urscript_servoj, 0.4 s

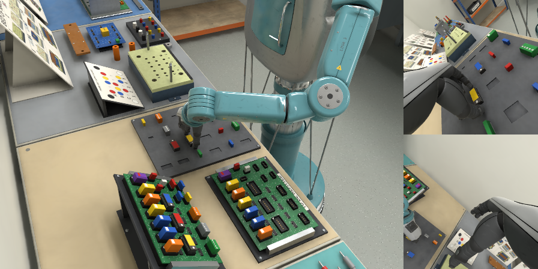R joints 123 2 -87 89 -101 92 -94, 467 69 393, 0 0 -100, 100 0 0, 96, tips 15 -12 123, 21 106 124, 4 106 125. L joints 43 34 -43 81 81 -75 -66, 473 177 14, 0 0 -100, 0 100 0, 29, tips 15 -16 124, 15 -78 126, 6 -44 74. Torso joints 330. Base. Camera 806 944 780, -32 -67 -67, -91 42 1
servoj([2.1416, 0.0323, -1.5213, 1.5462, -1.7551, 1.6094, -1.6353]) # right
rq_move(0) # right
set_thumb([0.015, -0.012, 0.123]) # right
set_index([0.021, 0.106, 0.124]) # right
set_middle([0.004, 0.106, 0.125]) # right
servoj([0.7534, 0.5956, -0.7578, 1.4070, 1.4143, -1.3017, -1.1565]) # left
rq_move(177) # left
set_thumb([0.015, -0.016, 0.124]) # left
set_index([0.015, -0.078, 0.126]) # left
set_middle([0.006, -0.044, 0.074]) # left
set_torso([0.330])
set_base([0.000, 0.000, 0.0000])

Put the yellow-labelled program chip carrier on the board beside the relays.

servoj([2.1414, 0.0317, -1.5216, 1.5453, -1.7552, 1.6091, -1.6357]) # right
servoj([0.7520, 0.5960, -0.7579, 1.4080, 1.4131, -1.3007, -1.1566]) # left
rq_move(194) # left
set_thumb([0.015, -0.019, 0.124]) # left
set_index([0.015, -0.071, 0.126]) # left
set_base([0.000, 0.000, -0.0001])
